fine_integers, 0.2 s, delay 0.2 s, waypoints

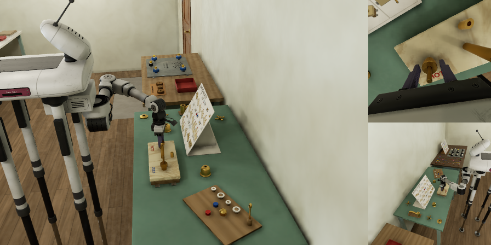R 539 112 79, 1 -1 -100, -22 -98 0, 48. Base. Camera 474 -1448 1027, 11 88 -47, 99 -14 -3
53932,11226,7922,31181,-3468,136,4843,0,0,0

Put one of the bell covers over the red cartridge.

53928,11367,10820,31157,-3552,128,6242,33,-30,2
